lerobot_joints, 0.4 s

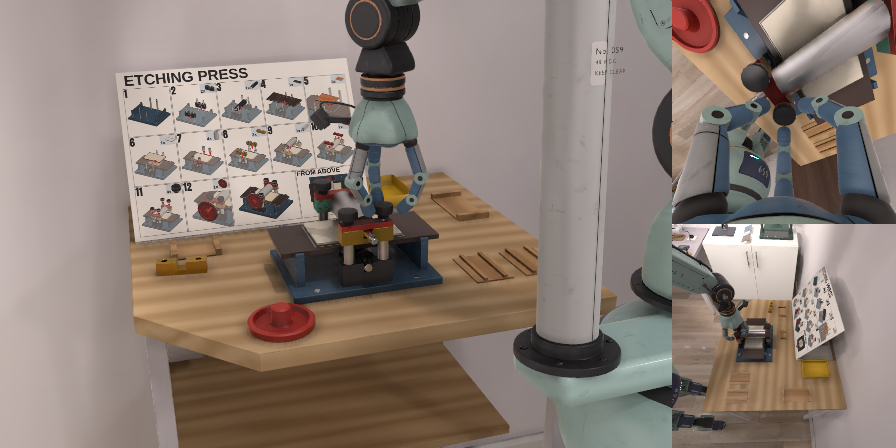R joints -30 20 118 -4 38 99, 359 215 131, -1 0 -100, 41 -91 0, 38, tips 0 -26 147, 24 13 147, -23 13 146. Torso joints 308. Base. Camera -558 561 482, 89 -27 -36, -30 -95 -2
{"j1.pos": -30.5, "j2.pos": 19.7, "j3.pos": 117.6, "j4.pos": -4.1, "j5.pos": 38.5, "j6.pos": 99.1, "grip.pos": 26, "thumb_x.pos": 0.0, "thumb_y.pos": -26.5, "thumb_z.pos": 146.6, "index_x.pos": 23.6, "index_y.pos": 13.5, "index_z.pos": 146.7, "middle_x.pos": -23.3, "middle_y.pos": 13.3, "middle_z.pos": 146.5, "t1.pos": 307.6, "forward.pos": 0.0, "left.pos": 0.0, "turn_left.pos": 0.0}

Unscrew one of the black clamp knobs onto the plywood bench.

{"j1.pos": -30.6, "j2.pos": 19.9, "j3.pos": 117.8, "j4.pos": -4.4, "j5.pos": 37.9, "j6.pos": 154.7, "grip.pos": 19, "thumb_x.pos": 0.0, "thumb_y.pos": -21.5, "thumb_z.pos": 146.6, "index_x.pos": 18.6, "index_y.pos": 10.5, "index_z.pos": 146.7, "middle_x.pos": -19.3, "middle_y.pos": 11.3, "middle_z.pos": 146.5, "t1.pos": 307.6, "forward.pos": 0.2, "left.pos": 0.1, "turn_left.pos": 0.0}
